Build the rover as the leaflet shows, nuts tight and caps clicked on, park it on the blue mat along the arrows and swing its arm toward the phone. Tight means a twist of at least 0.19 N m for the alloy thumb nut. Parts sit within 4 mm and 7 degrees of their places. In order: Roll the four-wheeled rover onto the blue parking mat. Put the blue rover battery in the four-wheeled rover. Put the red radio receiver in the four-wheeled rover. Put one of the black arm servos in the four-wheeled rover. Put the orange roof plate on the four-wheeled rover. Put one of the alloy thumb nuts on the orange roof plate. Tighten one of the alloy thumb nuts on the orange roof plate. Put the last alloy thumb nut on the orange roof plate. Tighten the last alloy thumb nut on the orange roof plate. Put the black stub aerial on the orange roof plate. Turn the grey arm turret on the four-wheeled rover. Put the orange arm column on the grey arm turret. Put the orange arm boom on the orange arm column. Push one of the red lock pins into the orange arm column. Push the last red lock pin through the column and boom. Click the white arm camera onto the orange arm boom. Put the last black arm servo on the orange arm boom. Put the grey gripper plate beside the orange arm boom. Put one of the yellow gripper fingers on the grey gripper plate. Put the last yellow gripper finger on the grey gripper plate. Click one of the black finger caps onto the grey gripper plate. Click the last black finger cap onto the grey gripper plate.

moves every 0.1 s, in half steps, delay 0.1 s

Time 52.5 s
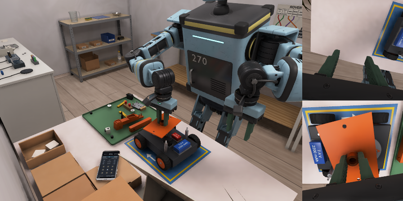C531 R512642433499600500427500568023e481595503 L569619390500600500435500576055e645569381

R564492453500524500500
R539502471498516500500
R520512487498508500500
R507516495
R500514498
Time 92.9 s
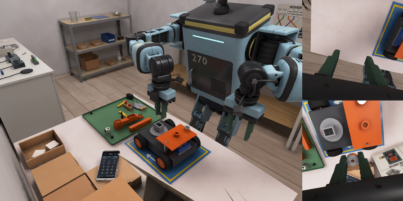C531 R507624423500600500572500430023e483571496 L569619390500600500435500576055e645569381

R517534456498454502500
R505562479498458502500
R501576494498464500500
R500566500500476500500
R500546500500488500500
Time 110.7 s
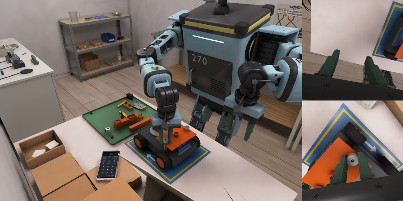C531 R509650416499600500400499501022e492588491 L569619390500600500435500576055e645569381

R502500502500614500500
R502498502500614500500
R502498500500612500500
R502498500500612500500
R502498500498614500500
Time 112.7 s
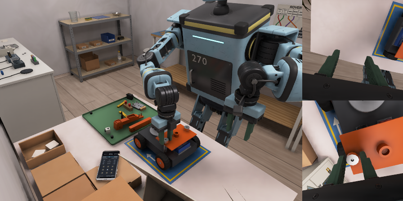C531 R509650416499600500580501560031e493594492 L569619390500600500435500576055e645569381

R500500500500390500500
R500500500500386500500
R498500500500386500500
R500500500500386500500
R500498500500384502500
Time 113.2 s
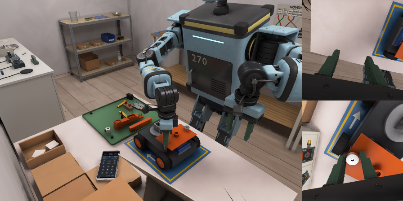C531 R509650416500600500487500599031e492591491 L569619390500600500435500576055e645569381

R500498500500384500500
R500500500500386500500
R500500500500386500500
R500500500500386500500
R500500500500386500500
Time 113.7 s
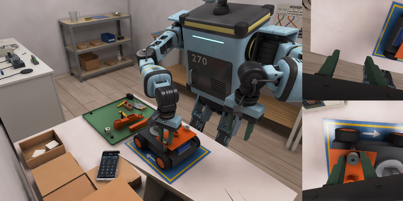C531 R509650416499600500411499545031e492588491 L569619390500600500435500576055e645569381

R500500500500384500500
R500500500500384500500
R500500500500386500500
R500500500500386500500
R500500500500386500500
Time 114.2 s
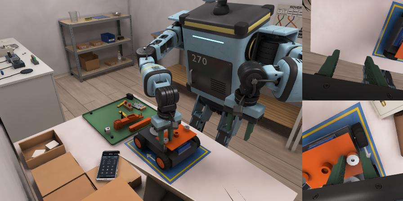C531 R509650416499600500424499435031e492586490 L569619390500600500435500576055e645569381

R500500500500386498500
R500500500500384500500
R500500500500384500500
R500500500500386500500
R500500500500394500469
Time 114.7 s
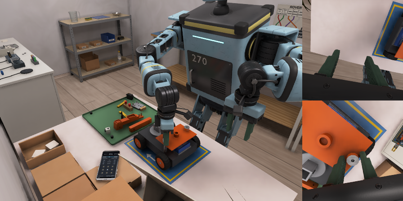C531 R509650416499600500510500401031e491585490 L569619390500600500435500576055e645569381

R500500500500432500500
hold
R500500500500496500500
hold
hold
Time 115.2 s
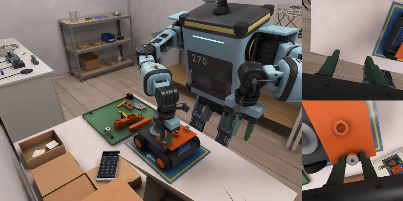C531 R509650416499600500558500419031e491584490 L569619390500600500435500576055e645569381

hold
hold
R500500500500508500500
R500500500500544500500
R500500500500584500500
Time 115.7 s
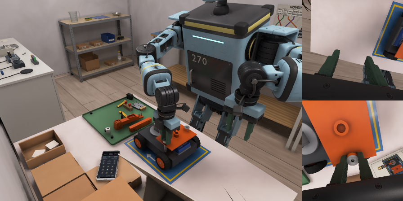C531 R509650416499600500556500417022e491584490 L569619390500600500435500576055e645569381

R500500500500602500500
R500500500500604500500
R500500500500606500500
R500500500500606500500
R500500500500606500500
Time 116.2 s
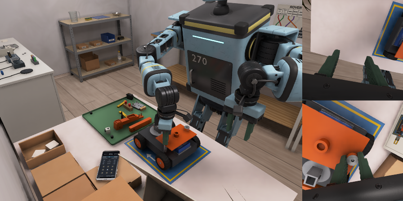C531 R509650416499600500471500404022e491585490 L569619390500600500435500576055e645569381

R500500502500606500500
R500500502500604500500e501512504
R500500502500604500500
R500500502500606500500
R500500502500606500500
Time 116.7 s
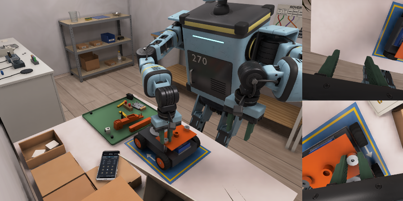C531 R509650416499600500402499480022e492587491 L569619390500600500435500576055e645569381

R500500502500606500500
R500500502500606500500
R502500502500606500500
R502500502500598500500
R502500500498562500500
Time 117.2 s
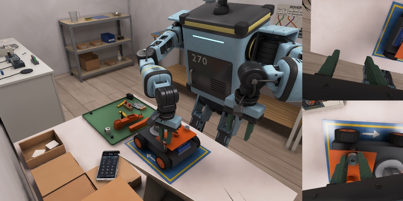C531 R509650416499600500423499563022e492589491 L569619390500600500435500576055e645569381

R502500500498524500500
hold
R502500500500502498500
hold
hold
R502500500500520500500
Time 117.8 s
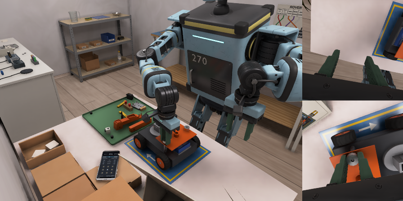C531 R509650416499600500443500582022e492589491 L569619390500600500435500576055e645569381

R502500500500536500500
R502500500500528498500 L500500500
hold
hold
R502500500500504500512
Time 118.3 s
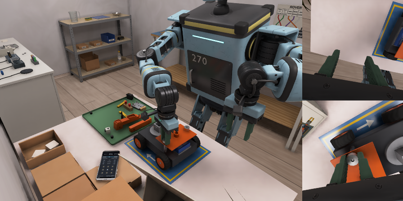C531 R509650416499600500457500590022e492590491 L569619390500600500435500576055e645569381

hold
hold
R498500500500500500500
hold
hold
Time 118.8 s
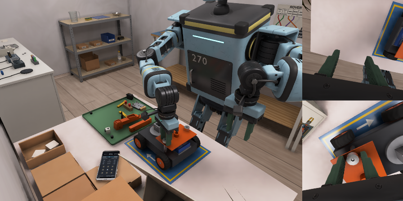C531 R509650416499600500458500591034e492590491 L569619390500600500435500576055e645569381

hold
hold
hold
R500502500
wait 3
R500480502
R497464508
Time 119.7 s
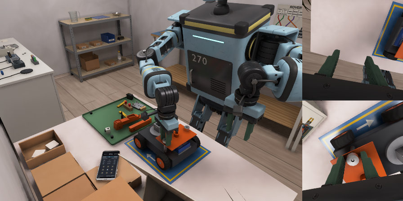C531 R509650416499600500458500591034e492590491 L569619390500600500435500576055e645569381

R484466524500498502500
R471480544498496502491
R455496568495494503500
R443506586495492505500
R437514600497492506500
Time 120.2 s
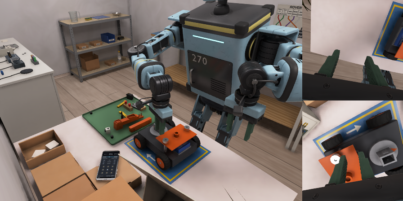C531 R501644428497600497455501589025e481588500 L569619390500600500435500576055e645569381

R434514603497490508500
R434516605497490508500
R434514605495490507500
R434514605495492505500
R434516605497492506500
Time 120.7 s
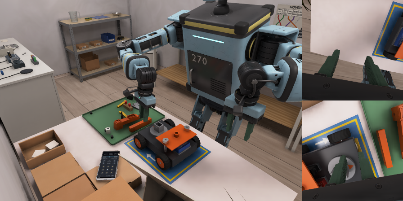C531 R484648455490599492447502585025e463589529 L569619390500600500435500576055e645569381

R434516603497490508500
R434514603497490508500
R434514603497490508500
R434516601497492508500
R442518590497492508500
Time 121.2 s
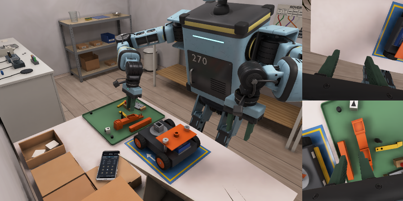C531 R464653486484598487439501579025e459588568 L569619390500600500435500576055e645569381

R453522572497492508500
R471532544
R485540518499496504500e506504515
R492544501
R493540495
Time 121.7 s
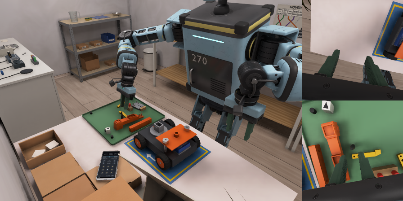C531 R456661497480597484435499576025e461588579 L569619390500600500435500576055e645569381

R496526497
R498508500
hold
R500500500
R500502500
R498512498
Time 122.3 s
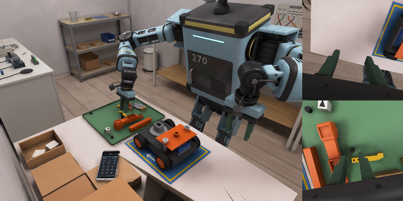C531 R456665496480597484435499576025e461590579 L569619390500600500435500576055e645569381

R495524495500502500500
R495534495
R495538493
R493534495
R495528495
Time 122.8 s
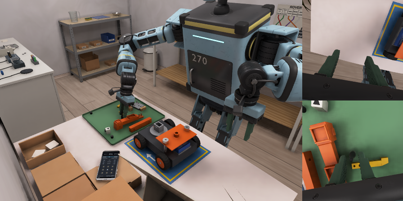C531 R454673495480597485436499577025e462594576 L569619390500600500435500576055e645569381

R496516497
R498506500
hold
R500500500500500500475
hold
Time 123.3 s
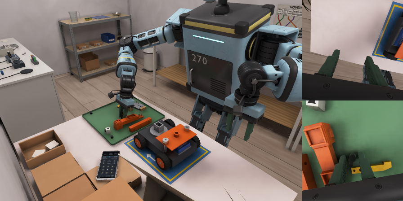C531 R453675495480597484436499576025e462595575 L569619390500600500435500576055e645569381

hold
hold
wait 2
R500480500
R500458500
R500436500500496500500e492466511
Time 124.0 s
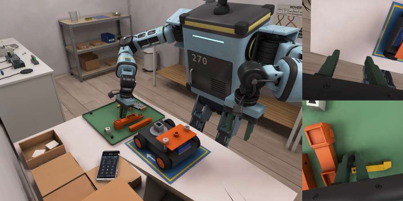C531 R453672495480597484436499576013e462593576 L569619390500600500435500576055e645569381

R505426497500492498500
R519428481500490498500
R538438461502488498500
R562454438502484500500
R579466421500484500500
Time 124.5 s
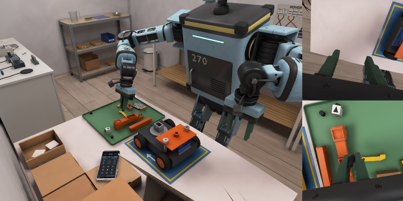C531 R458656491482597483430500572013e460587575 L569619391500600500435500576055e645569381

R586474414500484500500e490504402
R586476412500484498500e496502394
R586478412500484498500e504504391
R586478412500484500500e513504389
R588478412500484500500e521500388
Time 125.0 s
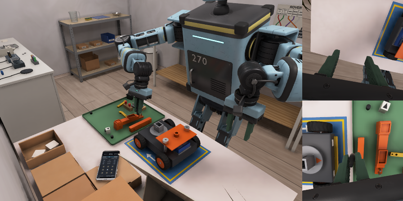C531 R480649468485597481420500560013e458588549 L569619390500600500435500576055e645569381

R588480412500486500500
R586478412498486500500
R586478414498484500500
R586478414498484500500
R583478415500484500500
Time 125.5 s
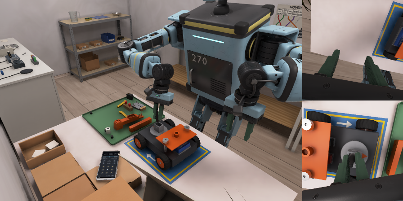C531 R506642442488597479412499547013e470588514 L569619390500600500435500576055e645569381

R573482428500488500500
R557488442498490500500
R536500463
R517510482498496500500
R505516495
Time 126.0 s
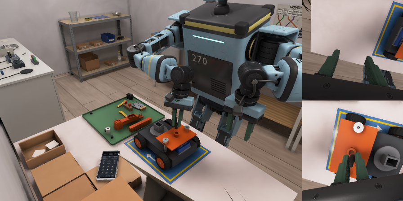C531 R522640427490597478408500539013e481587500 L569619390500600500435500576055e645569381

R500514498
R500508500
hold
hold
R498502500
R496506499502500502500
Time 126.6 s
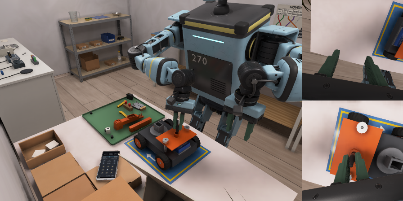C531 R522642426490597477407500538013e481588500 L569619390500600500435500576055e645569381

R496512499
R498516500
R500520502
R500518502
R500512500
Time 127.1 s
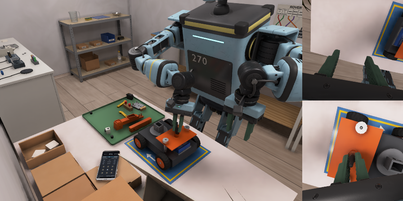C531 R521646426489597478407498538013e482590500 L569619390500600500435500576055e645569381

hold
hold
hold
R500512500
R500516500
R500520500
